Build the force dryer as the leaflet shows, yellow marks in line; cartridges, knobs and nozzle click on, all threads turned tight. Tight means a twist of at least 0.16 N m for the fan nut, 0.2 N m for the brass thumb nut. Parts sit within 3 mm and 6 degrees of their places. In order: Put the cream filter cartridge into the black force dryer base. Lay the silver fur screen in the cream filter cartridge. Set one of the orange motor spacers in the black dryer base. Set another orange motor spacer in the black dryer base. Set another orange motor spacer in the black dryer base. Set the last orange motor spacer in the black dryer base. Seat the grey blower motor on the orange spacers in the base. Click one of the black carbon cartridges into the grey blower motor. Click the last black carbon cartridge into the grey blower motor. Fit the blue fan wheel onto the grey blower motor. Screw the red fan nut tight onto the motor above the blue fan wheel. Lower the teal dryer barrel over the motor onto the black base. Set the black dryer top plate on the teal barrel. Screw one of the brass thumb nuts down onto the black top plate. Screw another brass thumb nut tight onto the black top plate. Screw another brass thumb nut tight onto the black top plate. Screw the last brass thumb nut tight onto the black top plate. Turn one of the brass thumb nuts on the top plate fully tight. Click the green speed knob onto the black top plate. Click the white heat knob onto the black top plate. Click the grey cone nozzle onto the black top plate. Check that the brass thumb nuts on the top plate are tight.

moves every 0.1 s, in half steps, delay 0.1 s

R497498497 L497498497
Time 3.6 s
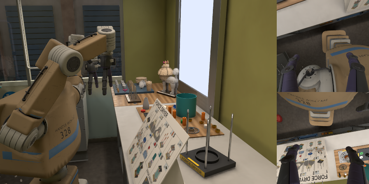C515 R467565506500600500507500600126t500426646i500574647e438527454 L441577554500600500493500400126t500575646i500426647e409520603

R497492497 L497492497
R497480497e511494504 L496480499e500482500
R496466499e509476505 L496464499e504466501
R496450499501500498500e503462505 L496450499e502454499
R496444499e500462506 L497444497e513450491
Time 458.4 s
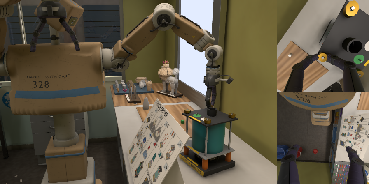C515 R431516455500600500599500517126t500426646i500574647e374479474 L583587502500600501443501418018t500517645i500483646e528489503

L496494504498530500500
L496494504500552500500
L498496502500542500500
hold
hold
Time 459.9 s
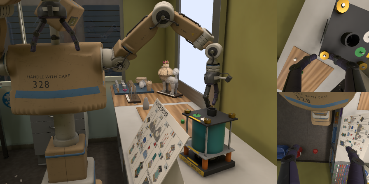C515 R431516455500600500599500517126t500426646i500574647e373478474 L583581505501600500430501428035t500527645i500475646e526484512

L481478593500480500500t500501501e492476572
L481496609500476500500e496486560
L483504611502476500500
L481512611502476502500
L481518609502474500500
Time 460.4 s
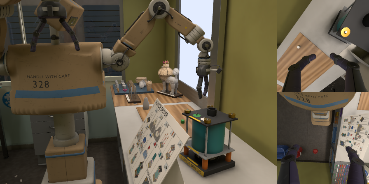C515 R431516455500600500599500517126t500426646i500574647e374479474 L579581531500600500446500416038t500528646i500473646e525479528

L481528605500476500500
L481534603500478500500
L483542599502478500500
L483550595502478500500
L485558590502480500500
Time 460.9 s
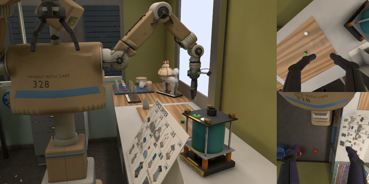C515 R431516456500600500599500517126t500426646i500574647e374479474 L574591557500600500465500406038t500528646i500473646e528484542

L484564586502482500500
L484570582502482498500
L486574578500482498500
L486576576500482500500
L486574574502484500500
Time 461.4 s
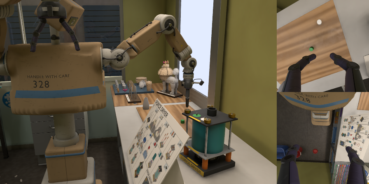C515 R431516456500600500599500517126t500426646i500574647e374479474 L571611578500600499481499402038t500528646i500473646e535499555

L486576574502484498500
L488576566502484498500
L491568544
L495554522502496500500e499554534
L498530508
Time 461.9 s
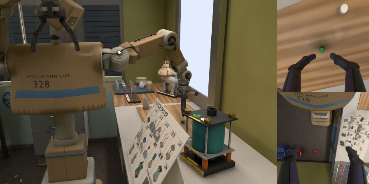C515 R431516456500600500599500517126t500426646i500574647e374479474 L569630592500600500491500400038t500528646i500473646e538516566

hold
L496496502
hold
hold
hold
L498498500
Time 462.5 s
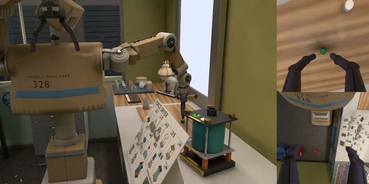C515 R431516456500600500599500517126t500426646i500574647e374479474 L569631592500600500492500400038t500528646i500473646e537517567

L498500500
hold
hold
hold
L498512498t500497499i500502500e494516516
L498526498498498498500t500492498i500509498e487528532
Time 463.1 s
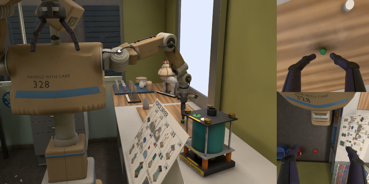C515 R431516456500600500599500517126t500426646i500574647e374479474 L569632592500600501491501400038t500528646i500473646e537518569

L498534500t500497499i500502500e485540536
L498530502500500500500t500492498i500510497e487536526
L496516500t500502501i500498501e492526516
hold
Li500495502
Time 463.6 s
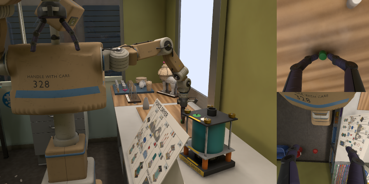C515 R431516456500600500599500517126t500426646i500574647e374479474 L569639592500600499492499400025t500521645i500480645e534525575

L498496500t500496500i500502501
Lt500496500
Lt500495500i500504500
Lt500496500i500505500
Lt500496500i500505500
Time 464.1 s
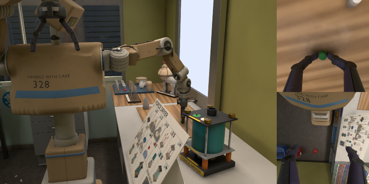C515 R431516456500600500599500517126t500426646i500574647e374479474 L569639592500600500492500400022t500519646i500480646e534525575

Lt500496500
Lt500496498i500507497
Lt500490496i500515494
Lt500486494i500522490
Lt500486494
Lt500485494i500521491
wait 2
L495480474
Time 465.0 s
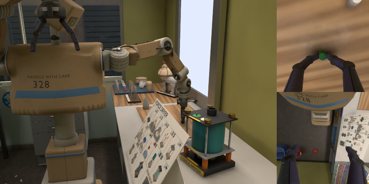C515 R431516456500600500599500517126t500426646i500574647e374479474 L569639592500600500492500400017t500516645i500483646e534525575

L495462448
L492450428
L492444416
L493440410
L493440410e493452480
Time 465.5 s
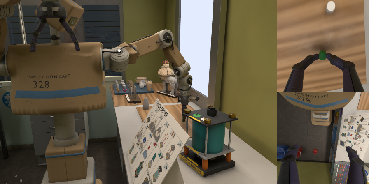C515 R431516455500600500599500517126t500426646i500574647e374479474 L568628576501600500492500400017t500516645i500483646e533510569

L492440412
L491438410
L491440412
L493438410
L493440412
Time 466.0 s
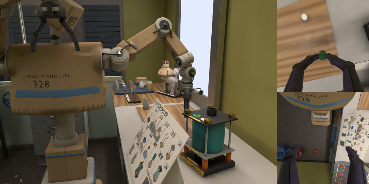C515 R431516455500600500599500517126t500426646i500574647e374479474 L567613552501600500492500400017t500516645i500483646e531498563

L494440414
L491440410
L491440410
L491440412e503486470
L493438412
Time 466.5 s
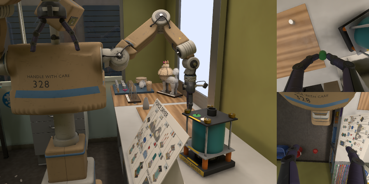C515 R431516455500600500599500517126t500426646i500574647e374479474 L565598529501600500492500400017t500516645i500483646e530491555

L493440412
L491440412
L491440410
L491438410
L491438410e508494444
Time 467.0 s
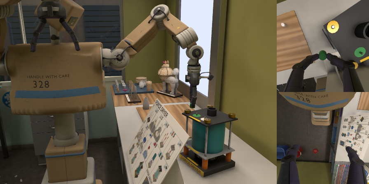C515 R431516455500600500599500517126t500426646i500574647e374479474 L564583505500600500492500400017t500516645i500483646e530486542

L491444412e508496442
L492466416
L492492422
L495522448
L497538478
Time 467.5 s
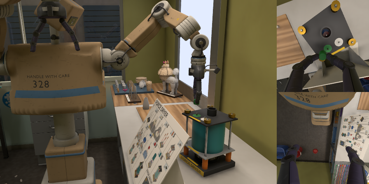C515 R431516455500600500599500517126t500426646i500574647e374478474 L562575483500600500492500400017t500516645i500483646e532486527

L498528498
hold
hold
L496496502
L496498502
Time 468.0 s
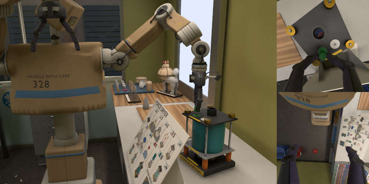C515 R431516456500600500599500517126t500426646i500574647e373478474 L562580482500600500492500400017t500516645i500483646e534488527

L498506504500502502500
L498512504502502502500
L498516504
L496514502
L496508502
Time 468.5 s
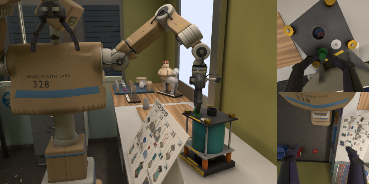C515 R431516455500600500599500517126t500426646i500574647e374478474 L562583482499600501491501400017t500516645i500483646e535490526

hold
hold
hold
L496504502t500477488i500533482
L496514502t500467480i500545469
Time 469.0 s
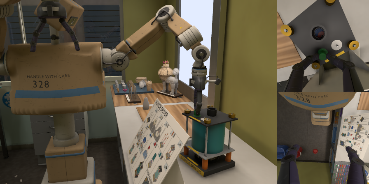C515 R431516455500600500599500517126t500426646i500574647e373478474 L562584482499600501491501400016t500516645i500483646e536490526

L498518502t500466479i500546467
L498522502t500467480
L498522504
Lt500468481
hold
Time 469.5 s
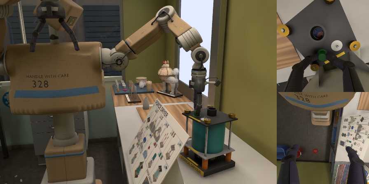C515 R430516456500600500599500517126t500426646i500574647e374479474 L562586481500600500491500400015t500514644i500483645e536491525

hold
L498510504
L498502504
L498496504
L496490504
L496490504
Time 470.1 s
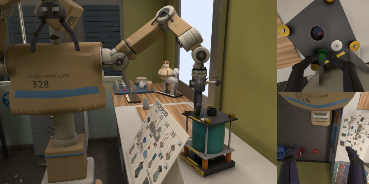C515 R431516455500600500599500517126t500426646i500574647e374479474 L562585482499600501491501400015t500515644i500483645e536491526

hold
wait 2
L496494502t500475487i500537479
L496496502t500491496i500514495
Lt500501500i500499500
Lt500503500i500497500
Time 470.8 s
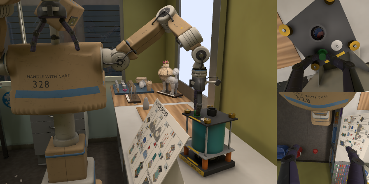C515 R431516455500600500599500517126t500426646i500574647e373478474 L562585482499600501491501400017t500516645i500483646e536491526

Lt500504500i500496500
L498492504
L502470514500498500500
L509448532500494498500t500506500i500495500
L522456563500490496500t500506501
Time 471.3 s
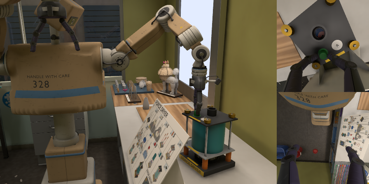C515 R431516455500600500599500517126t500426646i500574647e373478474 L563581483499600501492501400025t500520645i500479646e534488529

L535478591500486494500t500506501i500495501
L541498607500482492500
L541506609500482492500
L539512605502482492500
L539518603504482492500
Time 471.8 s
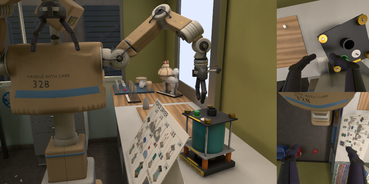C515 R431516456500600500599500517126t500426646i500574647e374478474 L573579508505600500506499400037t500527646i500473647e531488546

L539526601504482492500
L539536601502482492500
L537544597502484492500
L537552595502486492500
L533560591502486492500
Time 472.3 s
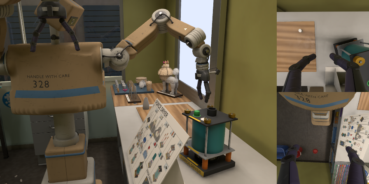C515 R431516456500600500599500517126t500426646i500574647e374478474 L584589534511599502522500402037t500527646i500473647e532494557

L530566585502486492500
L530570579504486492500
L530576575504486492500
L528578575502488494500
L528580575502488494500
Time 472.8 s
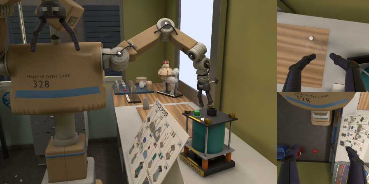C515 R431516455500600500599500517126t500426646i500574647e373478474 L593608555515599506534500406037t500527646i500473647e537507562

L528578573502488494500
L526576565502488492500
L517570544502492494500
L509560522502496496500
L502534508
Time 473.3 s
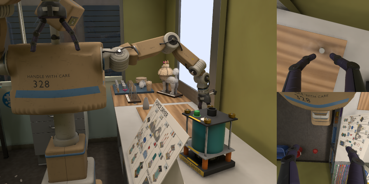C515 R431516456500600500599500517126t500426646i500574647e373478474 L599628571518598508542500409037t500527646i500473647e543523561

hold
hold
hold
hold
hold
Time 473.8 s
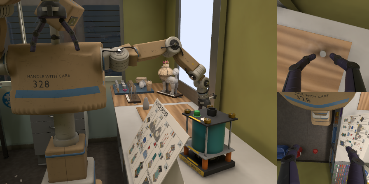C515 R431516455500600500599500517126t500426646i500574647e373478474 L600631571519598509543500410037t500527646i500473647e543524560

L496512500t500498500i500504499
L496528500t500493498i500511497
L496536498t500498500i500505499
L496530500t500492498i500511497e508536494
L498516500500500500500t500502501i500496501
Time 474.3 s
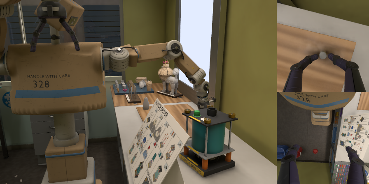C515 R431516455500600500599500517126t500426646i500574647e373478474 L600638571519598509543500410025t500522645i500481645e544530559

Li500495502
hold
L496496500t500497501i500502501
hold
Lt500495500i500505500
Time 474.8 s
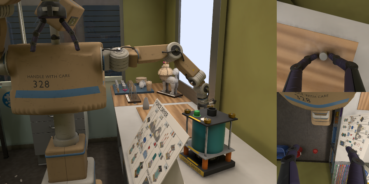C515 R431516455500600500599500517126t500426646i500574647e373478474 L600639571519598509543500410025t500521646i500479647e544531559

L496496500t500495500i500505500
Lt500495500i500505500
Lt500499499i500502499
Lt500494497i500510496
Lt500488495i500518492
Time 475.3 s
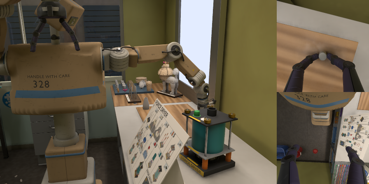C515 R431516455500600500599500517126t500426646i500574647e373479474 L600639571519598509543500410020t500519646i500482647e544531559

Lt500485494i500522490
hold
Lt500485494
hold
hold
Lt500486494
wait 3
L494466496500498500500
